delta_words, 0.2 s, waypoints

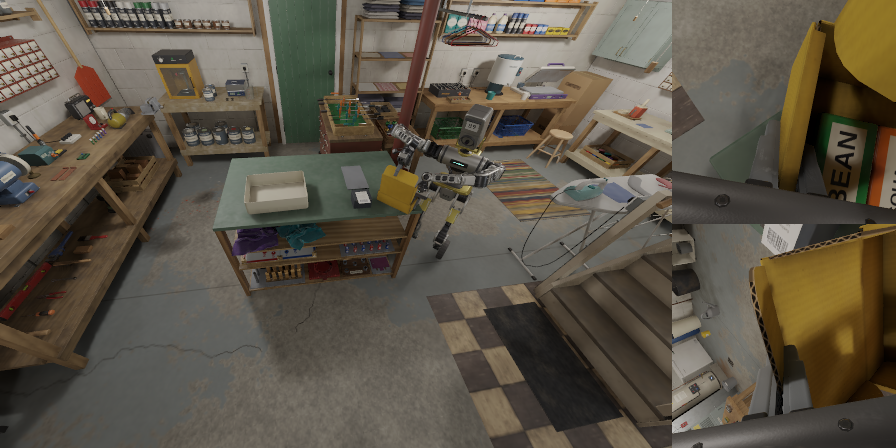R 391 820 1224, -42 71 -56, 43 70 57, 2. L 547 1042 1187, -28 89 -36, -80 0 60, 9. Base. Camera 1925, 2 72 70, 100 -3 0

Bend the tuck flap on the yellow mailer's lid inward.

R left 16 down 10 near 18 tipnear 14 cw 1 tipleft 11 close 2 L right 1 down 8 tipaway 0 close 9 B500500500
